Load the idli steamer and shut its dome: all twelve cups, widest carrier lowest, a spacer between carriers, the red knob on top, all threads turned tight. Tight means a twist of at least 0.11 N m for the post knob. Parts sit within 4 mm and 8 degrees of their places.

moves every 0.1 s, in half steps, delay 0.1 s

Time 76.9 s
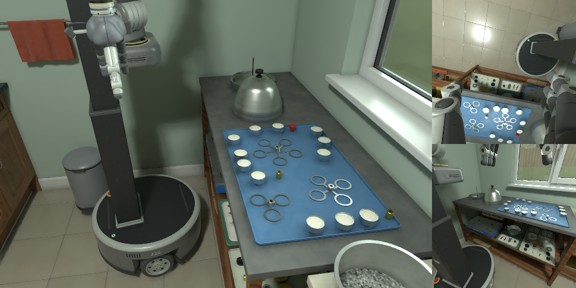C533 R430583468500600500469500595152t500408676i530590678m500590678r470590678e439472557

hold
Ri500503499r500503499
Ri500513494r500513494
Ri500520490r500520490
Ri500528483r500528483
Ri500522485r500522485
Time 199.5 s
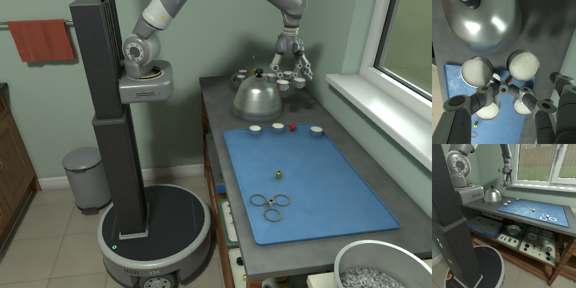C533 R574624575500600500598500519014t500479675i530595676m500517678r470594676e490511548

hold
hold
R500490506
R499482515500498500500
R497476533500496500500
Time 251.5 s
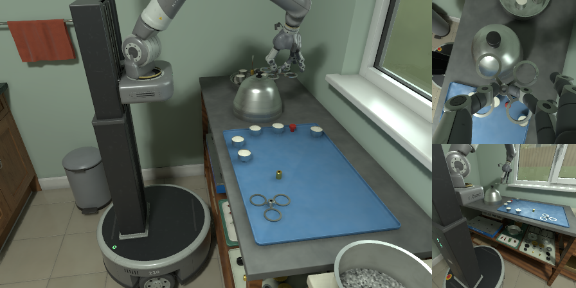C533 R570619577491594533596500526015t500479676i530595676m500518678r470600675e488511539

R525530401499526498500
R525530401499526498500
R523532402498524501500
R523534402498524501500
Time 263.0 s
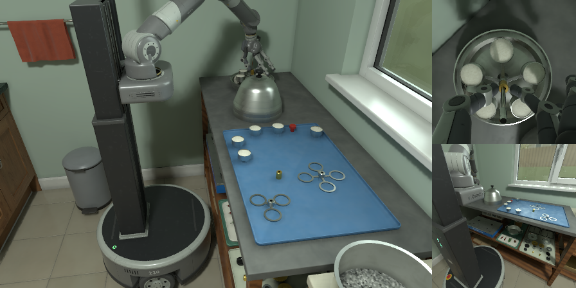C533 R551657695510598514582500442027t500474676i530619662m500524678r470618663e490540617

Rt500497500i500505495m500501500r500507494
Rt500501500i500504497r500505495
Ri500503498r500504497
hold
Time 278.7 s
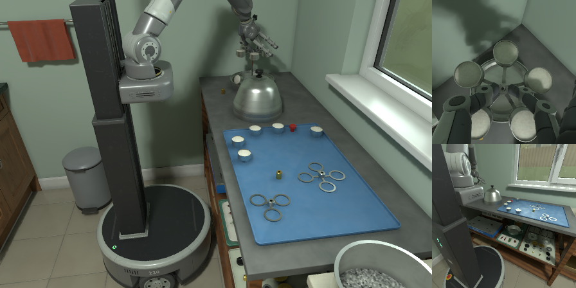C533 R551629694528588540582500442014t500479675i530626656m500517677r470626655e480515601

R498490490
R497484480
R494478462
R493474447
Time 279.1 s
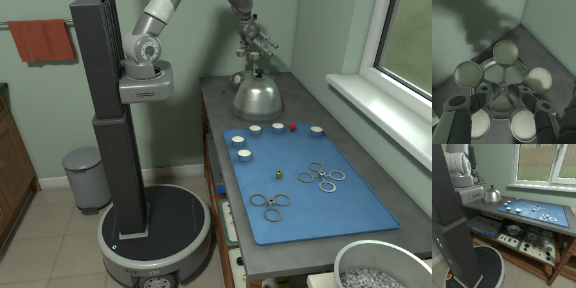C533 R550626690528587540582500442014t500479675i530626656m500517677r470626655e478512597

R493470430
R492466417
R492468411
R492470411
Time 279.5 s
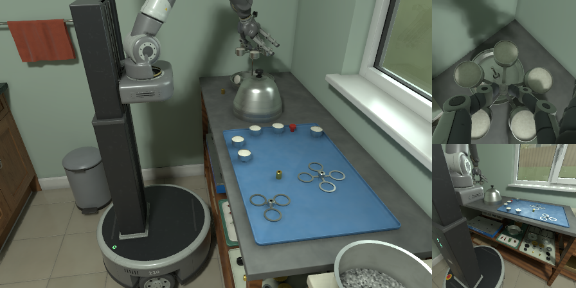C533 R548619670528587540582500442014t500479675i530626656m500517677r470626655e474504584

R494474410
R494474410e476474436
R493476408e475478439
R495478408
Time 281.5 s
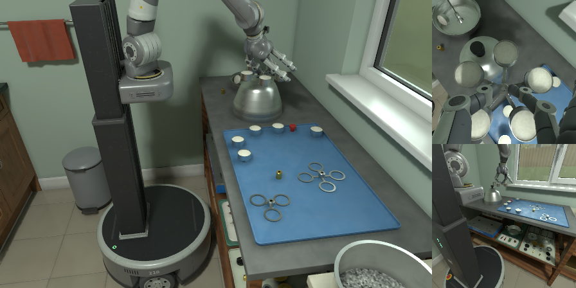C533 R551619573528587540581501442014t500479675i530626656m500517677r470626655e456494544

R511532415500502500500
R509536417
R511540421498502501500
R513544420
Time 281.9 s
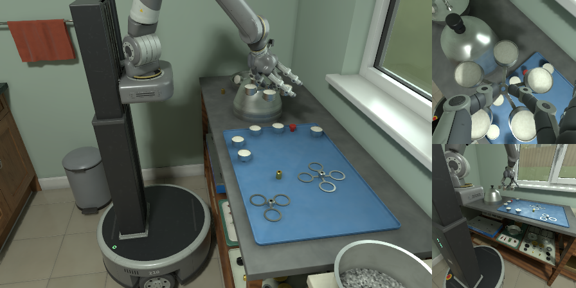C533 R553628555528587540581501441014t500479675i530626656m500517677r470626655e463499534

R513546422499502498500
R512548425499504498500
R514550429
R514554430
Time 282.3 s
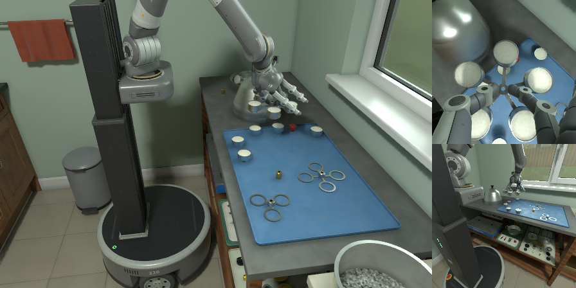C533 R557639538529587539580500440014t500479675i530626656m500517677r470626655e470506522

R513560433500502500500
R512560436
R510560443
R508558454497502499500
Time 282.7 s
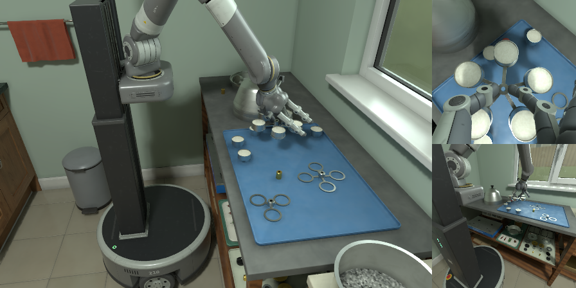C533 R560653524529587539579501439014t500479675i530626656m500517677r470626655e478517510

R506552466
R504542477
R501532487500502500500
R502524493
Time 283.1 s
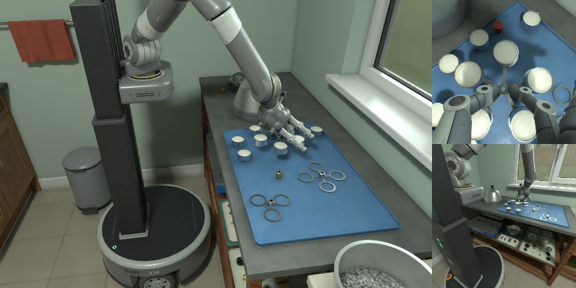C533 R561664518530587538579500438014t500479675i530626656m500517677r470626655e482525504

R499524498
R500528500
R500528500
R500522500
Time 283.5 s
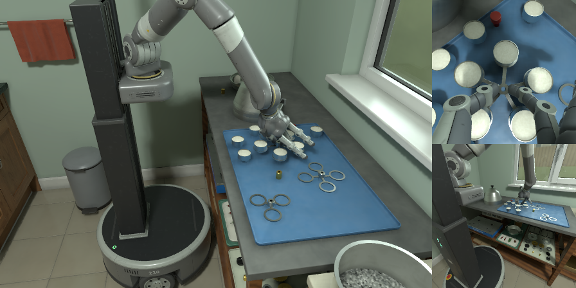C533 R561671518529587538579501438014t500479675i530626656m500517677r470626655e484530501

R498516501
R498510501
R498508501
R500508500
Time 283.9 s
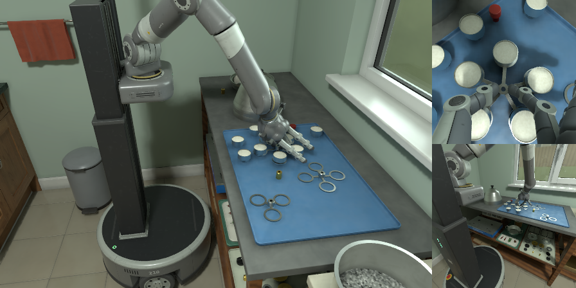C533 R561674518530587538579500438014t500479675i530626656m500517677r470626655e485532500

R500508500
R500506500
R500504500
hold
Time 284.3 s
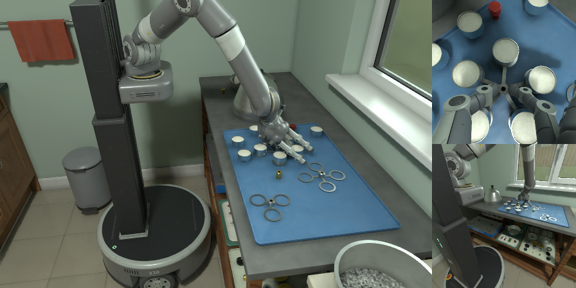C533 R561675518530587538579500438014t500479675i530626656m500517677r470626655e485533499

R498502501
hold
hold
hold
R500502500500500500500t500511496m500483493
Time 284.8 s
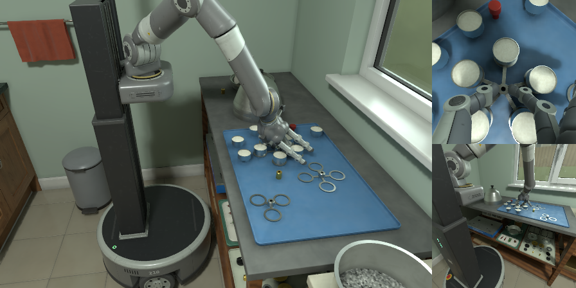C533 R561675518530588538579499438015t500478676i530626656m500517677r470626655e485533499

Rt500501500m500499500
R500500500t500499500m500501500
R500496500t500498500m500503500
R500488500t500497500m500503500
R500478500t500492500m500509500
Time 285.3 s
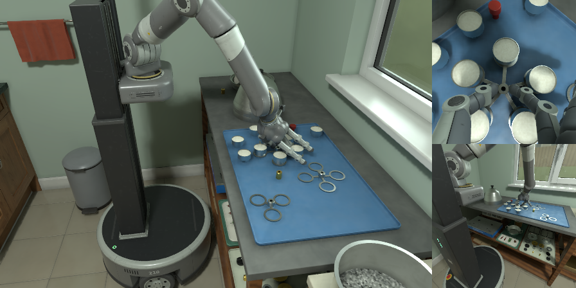C533 R561674518530587538579500438021t500476676i530626656m500520678r470626655e485532499

R500468500t500484499i500499501m500517500r500499501
R501462502500498500500t500483500m500518501
R498446507499492503500m500513500
R493430515497484503500r500499501
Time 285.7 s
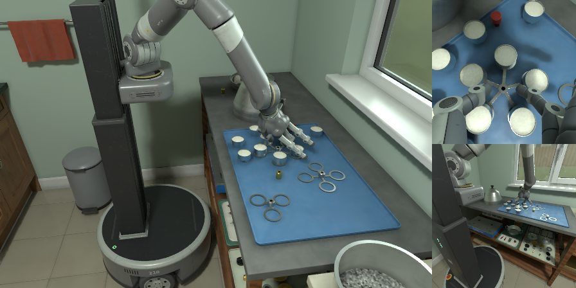C533 R561663519528588538581500441056t500459676i530625656m500539678r470626656e483526504

R483422534493476505500m500503500
R474422555491470505500
R468426568491468505500
R464432575491466505500
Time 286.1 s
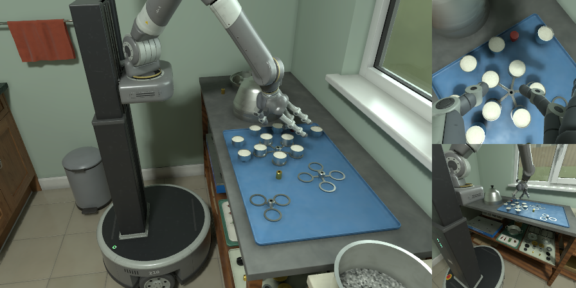C533 R555649529518591538591499458059t500458676i530625657m500540678r470625657e478513517

R464436580489462506500
R464442586489460506500e473460559
R464446591489458504500
R464450591488458502500
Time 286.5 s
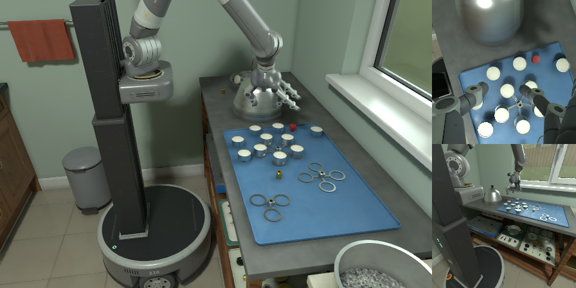C533 R547636547506594533599499486059t500458676i530625657m500540678r470625657e471503531

R465456594488456502500
R466460596488454502500
R466466598487454500500
R468470602487454499500
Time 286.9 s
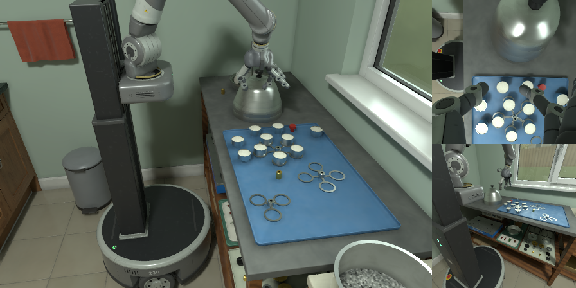C533 R539627568496597523598499520059t500458676i530625657m500540678r470625657e465497544

R469476604489454498500
R471482605490454497500
R473490604492452495500
R478494607493452494500
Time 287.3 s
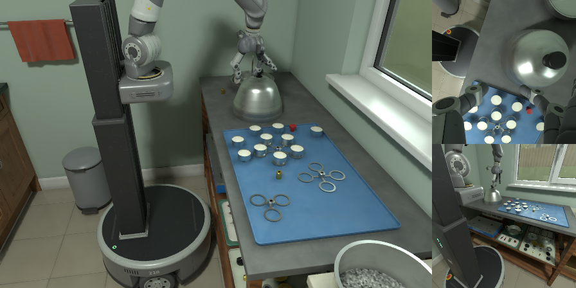C533 R532623591492599513585500553059t500458676i530625657m500540678r470625657e463496553

R481500608497452493500
R483508607499452492500
R486512606501452491500
R490516604503454490500e541518519
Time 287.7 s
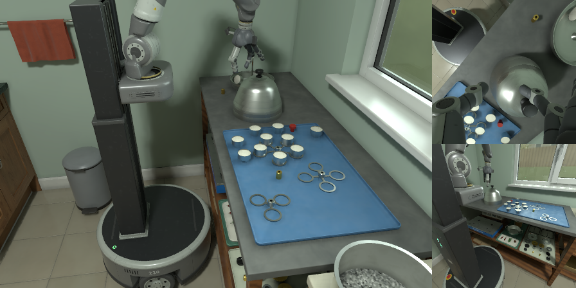C533 R528625617495600508555496583059t500458676i530625657m500540678r470625657e469498559

R492522603507456489500
R496526602508456488500
R498530601510456486500
R502532602513458484500
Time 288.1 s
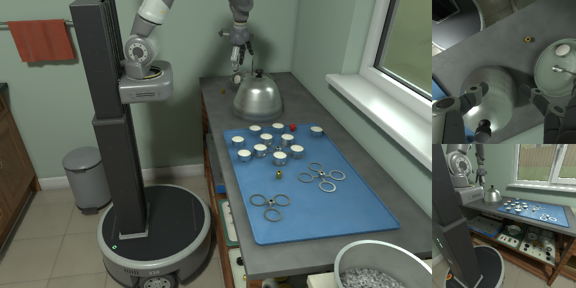C533 R527630637500599512528489595059t500458676i530625657m500540678r470625657e479503565

R505532599515460484500
R506534596515460484500
R506536596515462484500
R509536597517466483500
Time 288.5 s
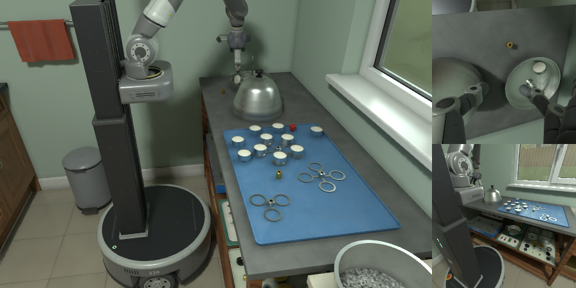C533 R528637660506597523496478597059t500458676i530625657m500540678r470625657e488511573

R510536595517468483500
R510536595518468485500
R510536595518470485500
R511538592518474485500
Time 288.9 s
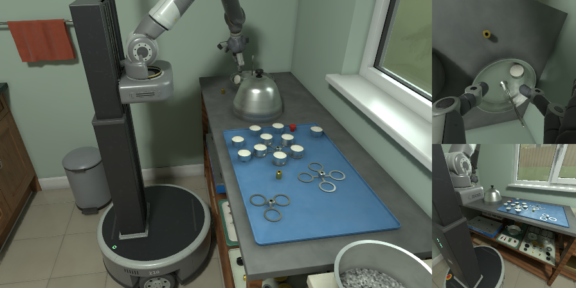C533 R529645682509593536469468590059t500458676i530625657m500540678r470625657e496521583

R510538584516478485500
R508536572515482488500
R507532547512488491500
R506528521506494493500
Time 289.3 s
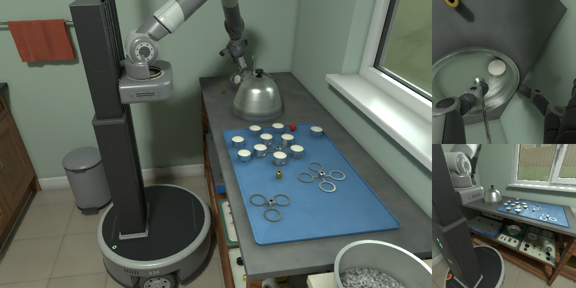C533 R530653698511588546454463581059t500458676i530625657m500540678r470625657e501530592

R503514507503498497500
R503504501
R503500497502500499500
hold
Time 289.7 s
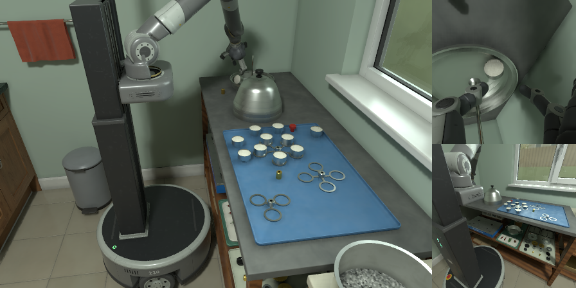C533 R531655699511587548452463580059t500458676i530625657m500540678r470625657e501531593

hold
R500522500
R500546500
R498556501
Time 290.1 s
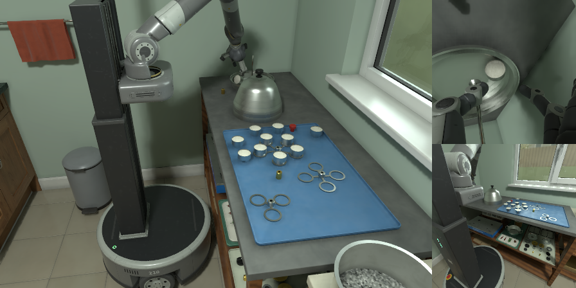C533 R531660699511587548453463580059t500458676i530625657m500540678r470625657e502534595

R500550500
R499542498
R499532498
R500522500
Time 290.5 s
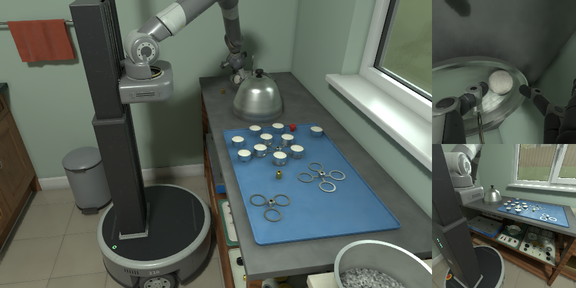C533 R530670699511587548452463580059t500458676i530625657m500540678r470625657e503539600

R500514500
R500506500
R500502500
hold
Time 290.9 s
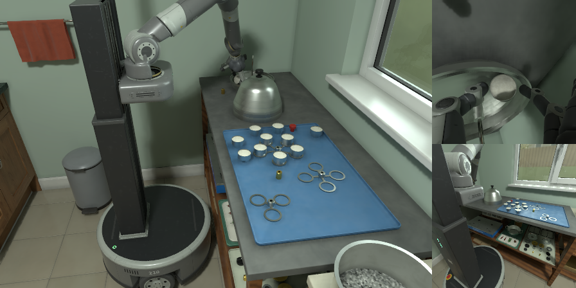C533 R530672699511587548452463580059t500458676i530625657m500540678r470625657e503540601

hold
R500498500t500504500m500496500
R499498503t500505500m500495500
Rt500505500m500495500
Rt500505500m500495500
Rt500505500m500495500
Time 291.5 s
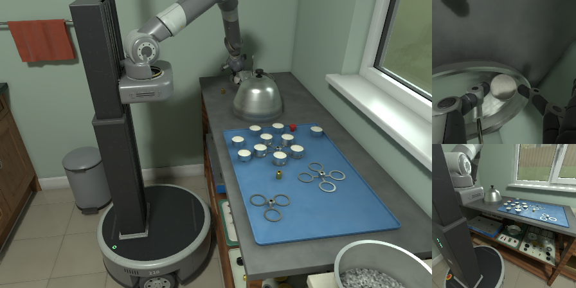C533 R530672699511587548452463580052t500462676i530625657m500537678r470625657e503540601

Rt500505500m500495500
Rt500501500m500498500
Rt500504499i500497502m500492498r500499501
Rt500508497i500493506m500486496r500495504
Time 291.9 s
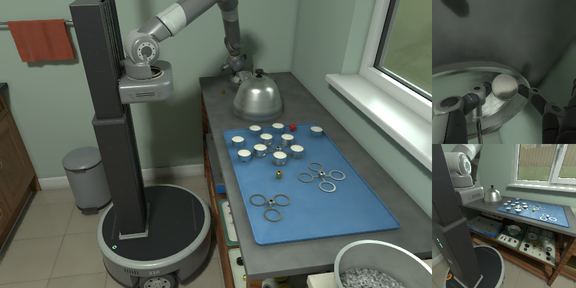C533 R530672699511587548452462580048t500464676i530625657m500536679r470625657e503540601

Rt500511497i500493506m500481495r500491508
Ri500492506
Ri500506495r500504496
Ri500506495r500503498
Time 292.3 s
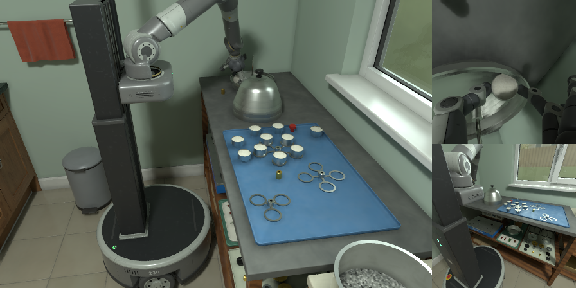C533 R530672699511587548452462579046t500466676i530616664m500535678r470617664e503540601

Rr500503497
Ri500503497r500505495
Ri500503497r500505496
hold
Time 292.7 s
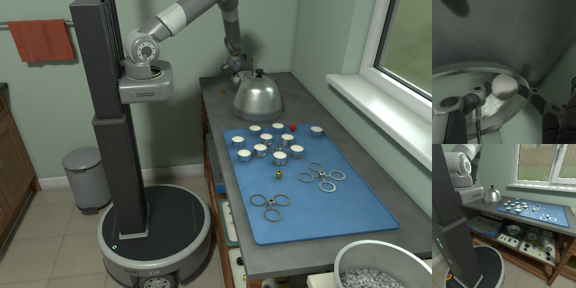C533 R530672699511587548453462580046t500466676i530625657m500534678r470624657e503540601

hold
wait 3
R500498500
R500492500
R500486500
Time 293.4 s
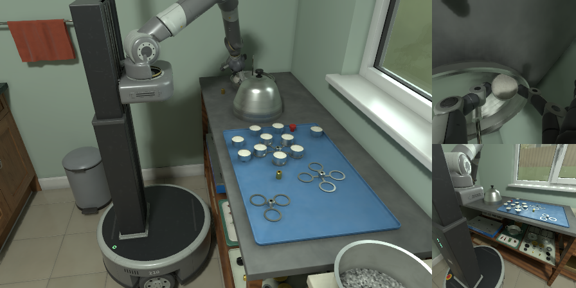C533 R530671699511587548453462580045t500465676i530626656m500534678r470626656e503539600

R501482497
R500478496
R499474496
R495468498
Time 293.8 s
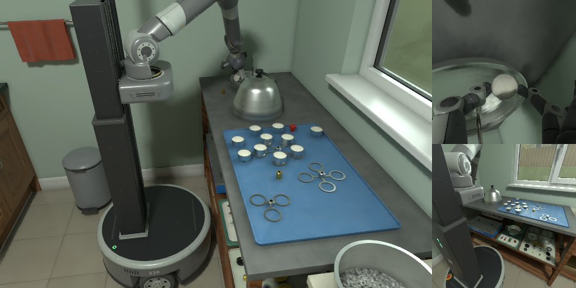C533 R530667699512587548452463580045t500465676i530626656m500534678r470626656e502536598

R494466496499500503500
R492464495492498507500
R490462495487498511500
R483464496483496517500
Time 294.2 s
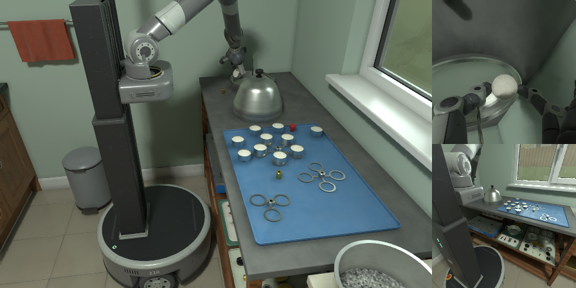C533 R529660698508589544453464581045t500465676i530626656m500534678r470626656e503534593

R477466496480496520500
R472470493476496522500e512520504
R466472494473496525500
R462480495472494528500
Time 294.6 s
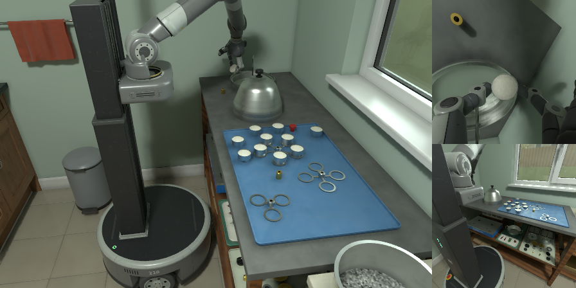C533 R523653696494595529455471585045t500465676i530626656m500534678r470626656e506538593

R460486496472494528500
R456494495472494528500
R455500494469494526500
R455510494469494526500
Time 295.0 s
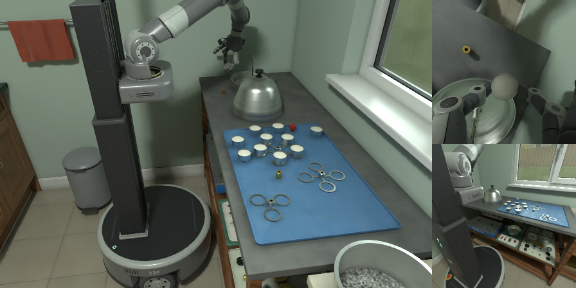C533 R512650694471596505456482588045t500465676i530626656m500534678r470626656e505545603

R456518495470494528500
R460524496471496526500
R463530497472496523500
R467534497476494522500
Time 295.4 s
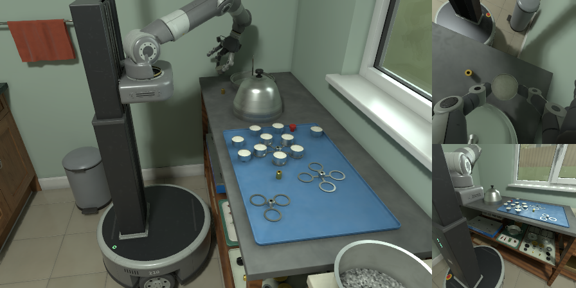C533 R504654692455588487456491589045t500465676i530626656m500534678r470626656e502559617

R473538497478496521500
R478540498479496519500
R482542496484496515500
R484540497490498508500
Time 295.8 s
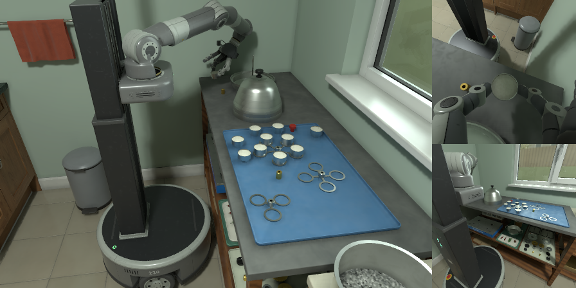C533 R498662692444578472453499588045t500465676i530626656m500534678r470626656e496577628

R490536497
R495532498
R497530499
R500524500
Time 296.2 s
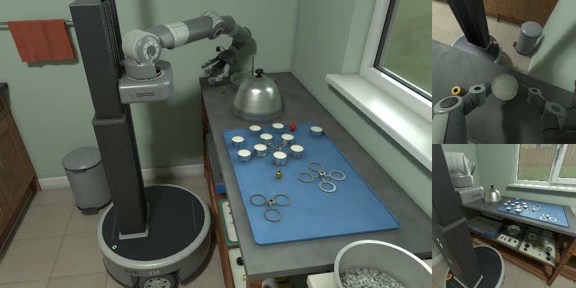C533 R496671691442575469453500588045t500465676i530626656m500534678r470626656e495584630

R500520500
R500514500
R502508499
R502504499
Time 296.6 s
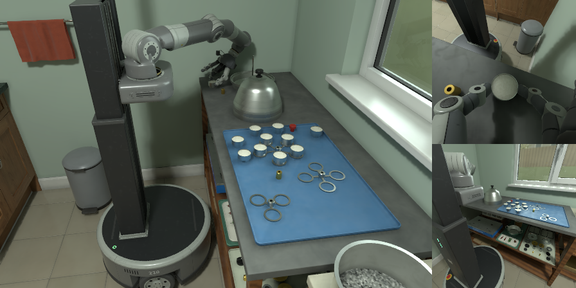C533 R496674691442575469453500588045t500465676i530626656m500534678r470626656e494587630

hold
hold
hold
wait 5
Re474486523
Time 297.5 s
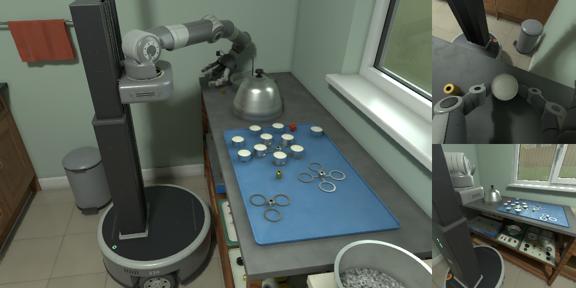C533 R496674691442575469453500588045t500465676i530626656m500534678r470626656e494587630

hold
Rt500508498m500487497r500501499e471486526
Rt500503499m500496499r500500499
Rt500499500m500501500r500499500
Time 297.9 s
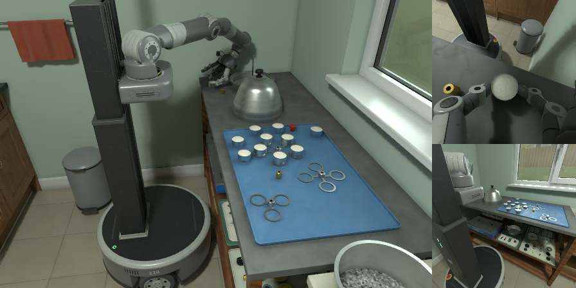C533 R496674691442575469453500588046t500465676i530626656m500534678r470626656e489584634

Rt500498500m500502500r500500501
R500496500t500497500m500503500r500500501
R500486500t500496500m500504500r500501500
R497474499t500487500i500499501m500512500r500500501
